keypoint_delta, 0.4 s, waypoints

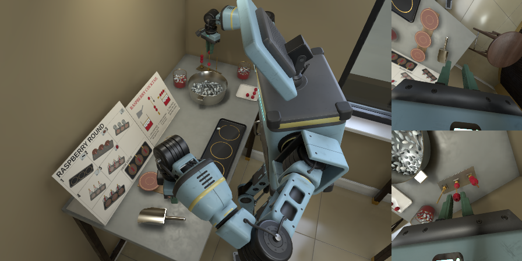R 93 961 1532, -1 100 -2, -69 1 72, 19. L -55 787 459, 0 100 0, -1 0 -100, 27. Base. Camera 1970, 1 74 68, 100 -1 0

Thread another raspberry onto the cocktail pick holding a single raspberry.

R499539500497499503503499496 B500500500
